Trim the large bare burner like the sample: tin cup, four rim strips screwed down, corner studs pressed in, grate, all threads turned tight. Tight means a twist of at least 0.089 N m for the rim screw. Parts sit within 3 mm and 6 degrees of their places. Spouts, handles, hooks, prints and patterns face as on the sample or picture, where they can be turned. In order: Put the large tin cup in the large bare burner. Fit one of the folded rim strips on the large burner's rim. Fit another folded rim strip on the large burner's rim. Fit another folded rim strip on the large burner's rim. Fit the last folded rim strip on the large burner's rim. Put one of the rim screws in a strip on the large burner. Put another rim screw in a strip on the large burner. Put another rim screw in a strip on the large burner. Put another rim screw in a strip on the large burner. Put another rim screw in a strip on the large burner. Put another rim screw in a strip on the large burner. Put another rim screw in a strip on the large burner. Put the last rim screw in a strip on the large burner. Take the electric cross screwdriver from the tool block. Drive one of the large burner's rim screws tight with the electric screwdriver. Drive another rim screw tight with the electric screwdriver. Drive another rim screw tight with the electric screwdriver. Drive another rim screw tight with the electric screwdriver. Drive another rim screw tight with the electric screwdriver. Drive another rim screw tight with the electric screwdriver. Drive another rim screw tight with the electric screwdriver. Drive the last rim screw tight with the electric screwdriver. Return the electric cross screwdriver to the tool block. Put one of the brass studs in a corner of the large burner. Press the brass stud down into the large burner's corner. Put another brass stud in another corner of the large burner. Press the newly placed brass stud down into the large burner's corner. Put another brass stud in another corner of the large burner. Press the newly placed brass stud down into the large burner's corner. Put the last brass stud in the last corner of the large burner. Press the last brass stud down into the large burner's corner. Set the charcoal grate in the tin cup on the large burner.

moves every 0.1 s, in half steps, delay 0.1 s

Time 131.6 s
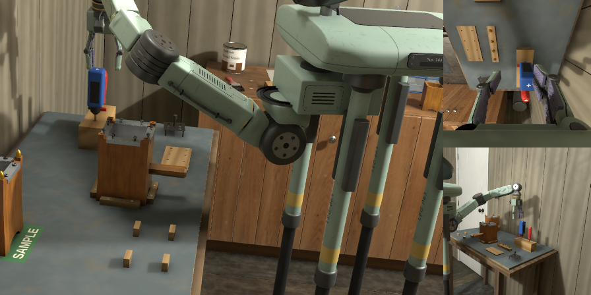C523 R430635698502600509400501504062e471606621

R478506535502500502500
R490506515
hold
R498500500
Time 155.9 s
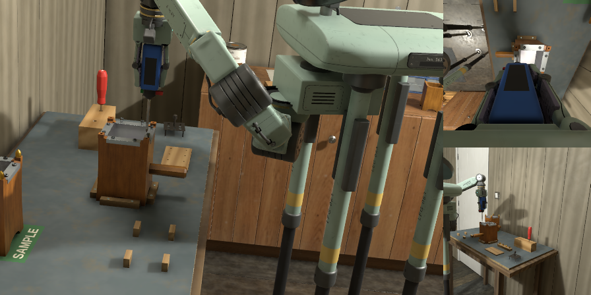C523 R471620625500599510400499503041e520603555

R500514500e493514495
R500514498
R500512500
R498514500
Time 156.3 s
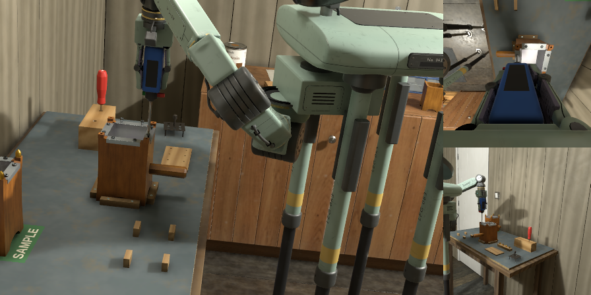C523 R472622625499599510400499503041e519604555

hold
hold
R498514498
hold
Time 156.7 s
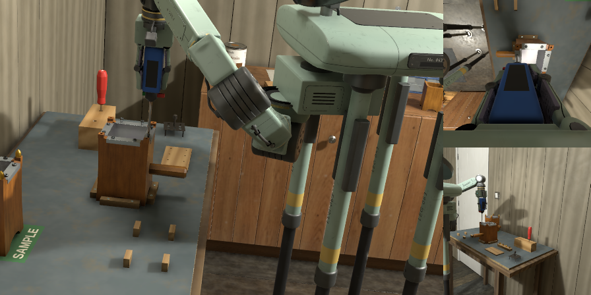C523 R472622625500599510400500503041e519604555

R498514500
R498514500
R498514500
R498514498
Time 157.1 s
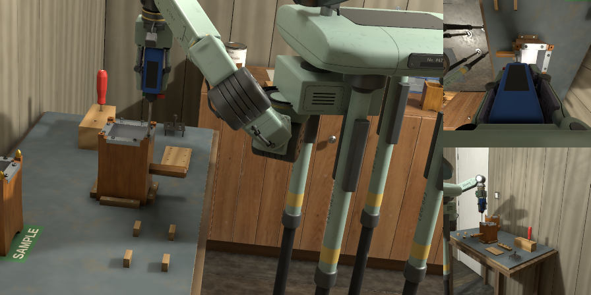C523 R472622625500599510400499503041e519604555

R498514498
R498514500
R498514500
hold
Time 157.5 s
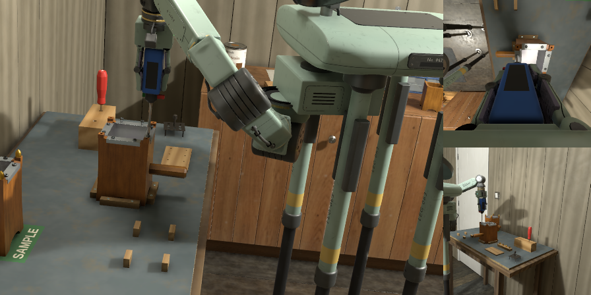C523 R472623625500599510400500503041e519605554

R498514500
hold
R498514500
hold
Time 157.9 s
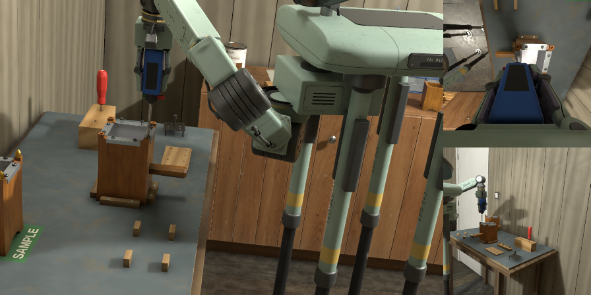C523 R472623625500599510400500503041e519605554

R498514498
hold
hold
R498512500
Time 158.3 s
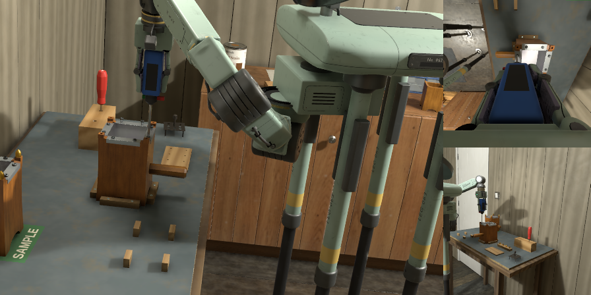C523 R472624625500599511400500503041e519605554

hold
hold
hold
hold
